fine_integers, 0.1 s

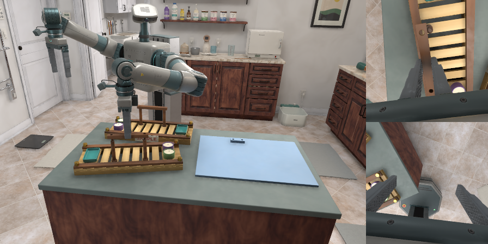R 603 2 318, 0 0 -100, 0 -100 0, 128. L 620 531 164, 0 0 -100, -67 -75 0, 19. Base. Camera 1192 1304 636, -70 -59 -40, -66 75 2
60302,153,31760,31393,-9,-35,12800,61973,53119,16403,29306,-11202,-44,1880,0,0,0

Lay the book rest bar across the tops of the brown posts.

60294,146,31753,31388,-8,-17,12800,62039,53081,16345,29341,-11167,19,0,0,5,-5
